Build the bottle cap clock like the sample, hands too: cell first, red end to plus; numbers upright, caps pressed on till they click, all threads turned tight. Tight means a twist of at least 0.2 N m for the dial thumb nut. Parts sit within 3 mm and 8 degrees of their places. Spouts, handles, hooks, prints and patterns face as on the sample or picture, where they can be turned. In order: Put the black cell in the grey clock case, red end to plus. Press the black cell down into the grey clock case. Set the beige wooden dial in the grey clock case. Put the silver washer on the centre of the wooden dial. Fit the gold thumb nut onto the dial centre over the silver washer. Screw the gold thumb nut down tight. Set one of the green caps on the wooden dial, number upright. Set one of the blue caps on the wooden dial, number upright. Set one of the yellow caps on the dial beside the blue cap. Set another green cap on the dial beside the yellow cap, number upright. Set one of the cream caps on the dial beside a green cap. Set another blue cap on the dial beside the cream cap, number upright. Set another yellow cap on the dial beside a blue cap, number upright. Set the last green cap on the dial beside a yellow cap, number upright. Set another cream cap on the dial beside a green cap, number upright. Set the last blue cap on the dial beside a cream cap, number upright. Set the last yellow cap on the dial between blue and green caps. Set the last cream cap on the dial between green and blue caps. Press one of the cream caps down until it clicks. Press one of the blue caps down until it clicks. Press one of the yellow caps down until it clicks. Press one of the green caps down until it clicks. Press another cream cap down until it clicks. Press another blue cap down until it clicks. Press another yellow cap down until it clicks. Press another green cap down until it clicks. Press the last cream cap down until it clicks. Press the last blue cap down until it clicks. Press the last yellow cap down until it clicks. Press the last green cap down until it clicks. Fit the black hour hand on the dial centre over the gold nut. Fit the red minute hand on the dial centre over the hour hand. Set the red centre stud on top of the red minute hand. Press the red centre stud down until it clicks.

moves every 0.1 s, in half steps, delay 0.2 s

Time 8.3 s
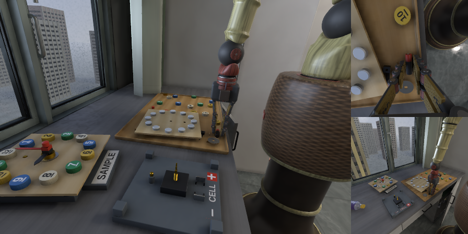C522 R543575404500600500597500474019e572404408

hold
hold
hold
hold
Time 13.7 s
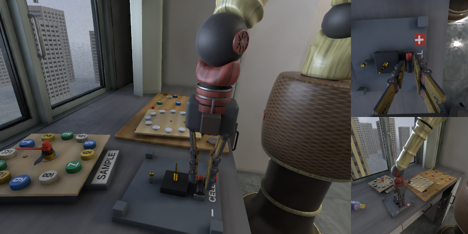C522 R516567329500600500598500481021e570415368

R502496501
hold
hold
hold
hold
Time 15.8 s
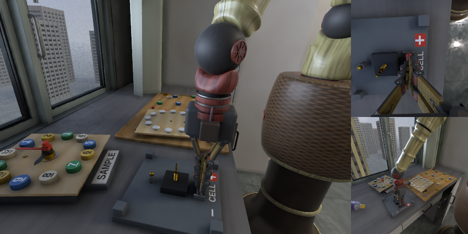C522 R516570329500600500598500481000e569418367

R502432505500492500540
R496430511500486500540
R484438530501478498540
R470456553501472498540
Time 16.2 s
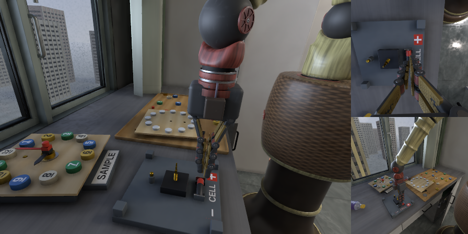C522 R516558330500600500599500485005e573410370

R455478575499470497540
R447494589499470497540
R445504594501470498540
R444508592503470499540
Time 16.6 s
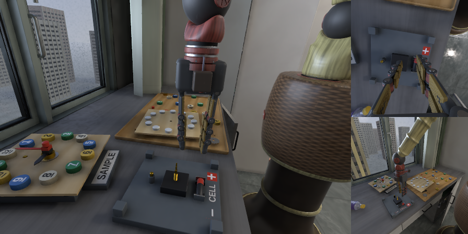C522 R509551341501600499600499504039e572405377

R445510592503470499540
R445510592501470498540
R445510594500470500532
R443508593502468501500
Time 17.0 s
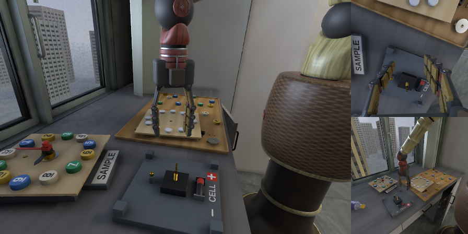C522 R497554361503600500597497525075e564408386

R445510594502468501500
R445510592503470499500
R445514592503470499500
R447518589502470501500
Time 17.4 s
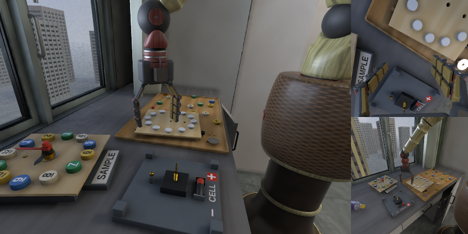C522 R485556380504600501588496546103e557413396

R455526575502474501500
R466528557502480501500
R482528534
R494522515501496503500
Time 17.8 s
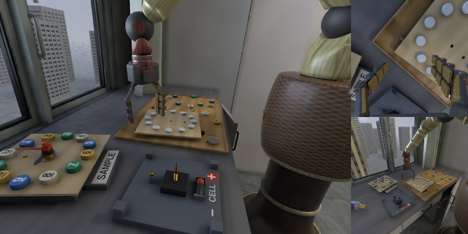C522 R474561397505600503577494563103e550420405

R500512504
hold
hold
hold
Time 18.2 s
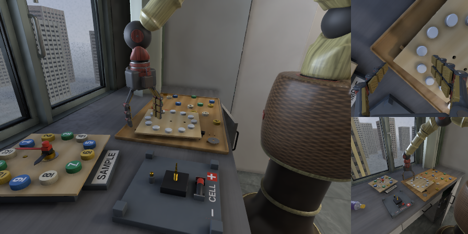C522 R472566400504600503575494566103e547424407

R504512501
R506528502
R507538503
R504530501
R504516501
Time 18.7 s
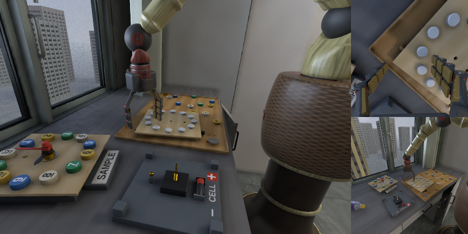C522 R472569400504600504575494565103e546426407

hold
hold
R504496501500500500460
R502496501500500500460
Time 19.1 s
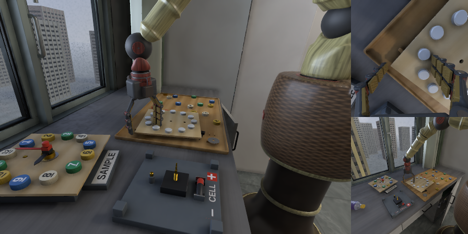C522 R472574400504600504575494565103e544429407

R502496501500500500460
hold
R504496501500500500460
R504496501500500500460
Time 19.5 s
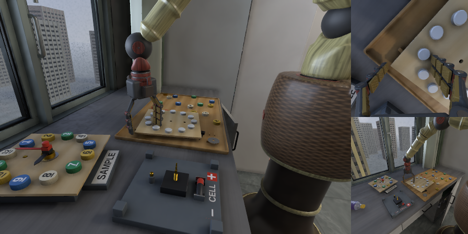C522 R472573400504600504575494565098e544429407

R504496501500500500490
R502496501500500500490
R502498501500500500490
hold
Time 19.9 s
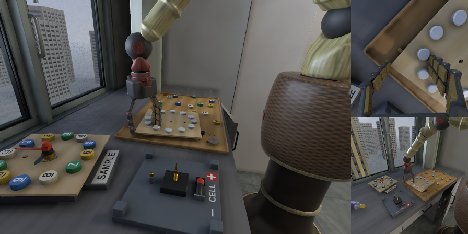C522 R473573400504600504575494565091e544429407

hold
hold
hold
hold
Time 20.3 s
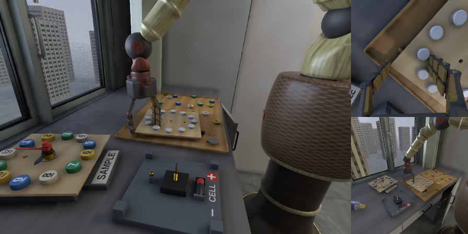C522 R472573400504600504575494565091e544430407

hold
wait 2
R504482501
R504468501
R501454503500504500500
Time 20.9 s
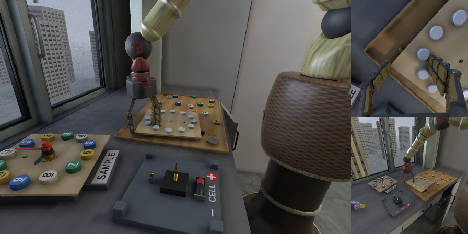C522 R472573400504600504575494565091e544430407

R498448506501508498500
R490452509503518499500
R482456512503528499500
R483466510501536498500
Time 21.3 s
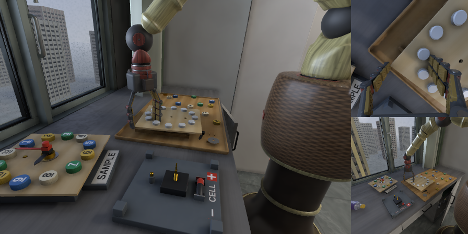C522 R472567401504600503577495563091e547425408

R484470508501538498500
R486474507501538498500
R488476508503538499500
R493478508501538498500
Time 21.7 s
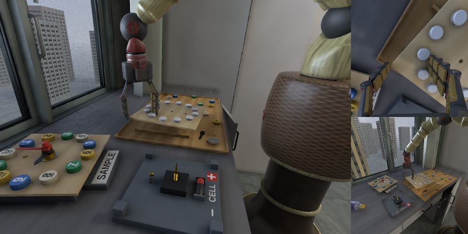C522 R468560403505600502590495543091e547423409

R497482507501538498500
R500484506501536498500
R500486504501536498500
R505488504501538498500
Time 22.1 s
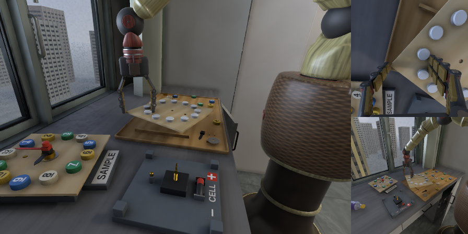C522 R466557404505600501599495516091e546422410

R509488506501538498500
R513488505501538498500
R513488505501538498500
R517490505500538496500
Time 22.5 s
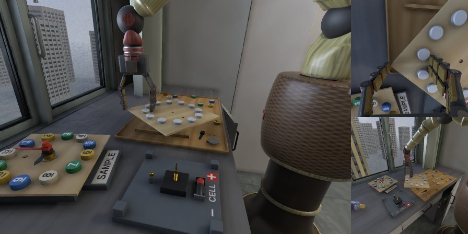C522 R466555405505600499599495488091e547421411

R520490504500538496500
R523490501499538497500
R526490500499538497500
R530488499499538497500
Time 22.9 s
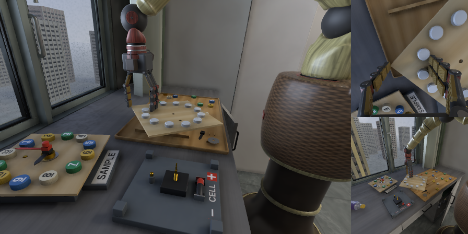C522 R469554406506600498592494461091e549419412

R531488498499538497500
R535488495499538497500
R535490493499538497500
R539490490499538497500
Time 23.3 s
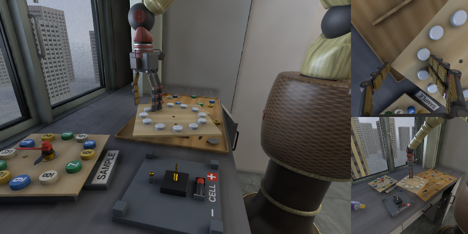C522 R474553405504600497577494436091e552415413

R539490488499538497500
R541488484499538497500
R544488483497538497500
R544488481496538499500
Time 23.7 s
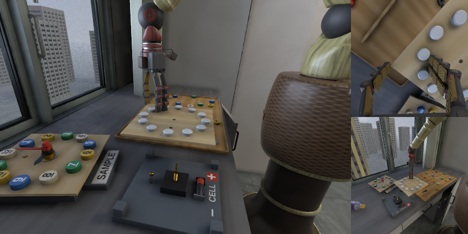C522 R481552403503600496556495417091e556410412

R547490480498538499500
R549490475499538497500
R549488470497538497500
R546488467496538499500
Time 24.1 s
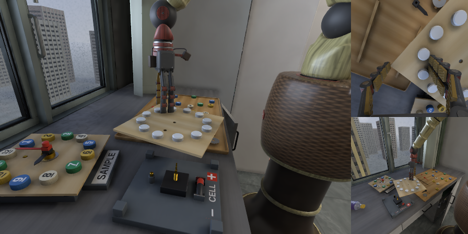C522 R490551399502600495530495405091e562405410

R548490466498538499500
R550490462498538499500
R549488459496538499500
R548490457496538499500
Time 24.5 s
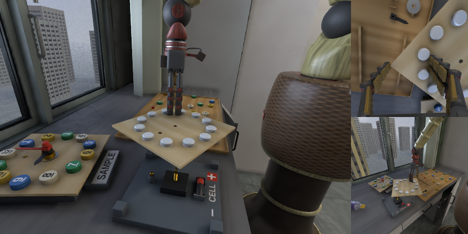C522 R499550392500600495502495400091e568400407

R547490454498538499500
R546490450498538499500
R548490446496538499500
R545492443496538500500
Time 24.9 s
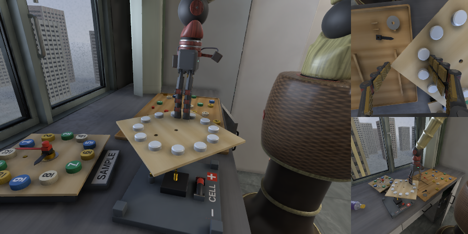C522 R509548383499600495474495404091e573396402

R543494442497538501500
R542494439498538499500
R539496436496538499500
R536502433496538500500
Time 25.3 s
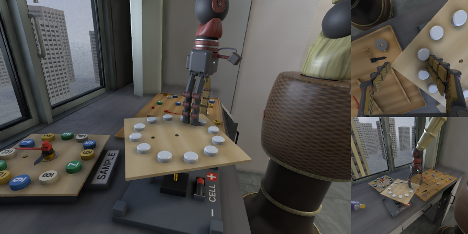C522 R518548371497600496448495415091e579394396

R534504438497534501500
R525502460497522501500
hold
hold
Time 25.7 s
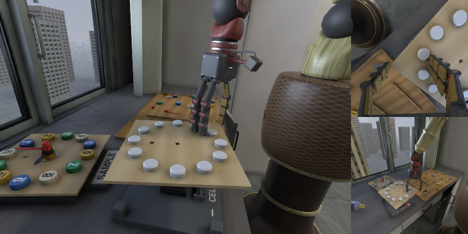C522 R525549358497600497427495432091e582394388

hold
hold
R503496499500500504500
R507502488500506504500
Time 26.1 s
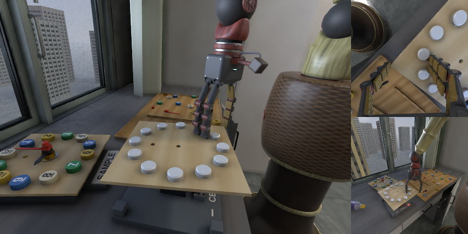C522 R526549356497600496424495435091e582394387

R514512471499516504500
R513520467499518502500
R510522476499510502500
R506516491
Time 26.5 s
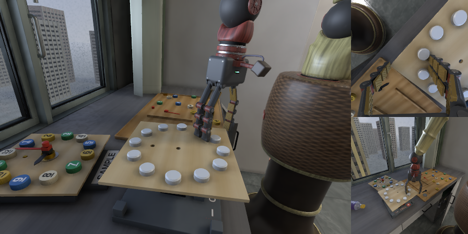C522 R527551353496600497421495439091e582395385

R503504499497500503500
hold
hold
hold
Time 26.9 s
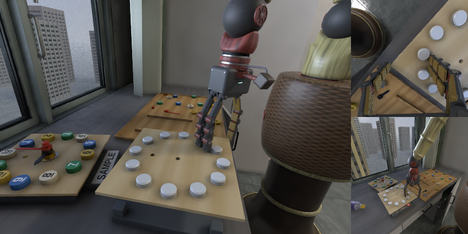C522 R528555350496600497418495443091e581397382

R502506501
R500518500499502502500
R502524501
R502520501
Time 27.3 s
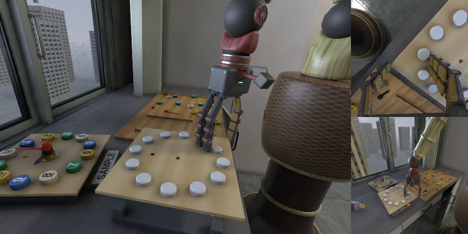C522 R528555350495600497418494443091e581398382

R502510501
hold
R502494501
hold
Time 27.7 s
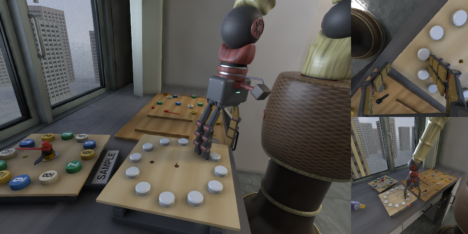C522 R528561350496600498417495444091e578401380

R502496501
R502506501
R500518500
R502526501
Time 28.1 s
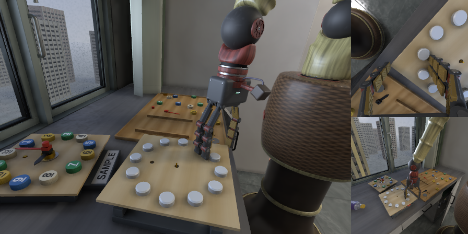C522 R528561350495600497417495444091e578401380

R502526501
R504522501
R504516501
R502506501
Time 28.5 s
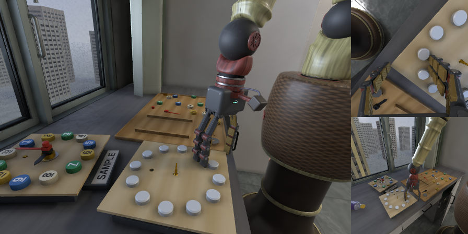C522 R527567350496600498417495444091e575405379

hold
hold
hold
R502496501500500500510
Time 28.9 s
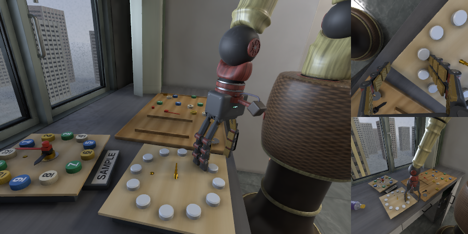C522 R528569350495600497418494444091e574407378

R502496501500500500508
hold
hold
hold
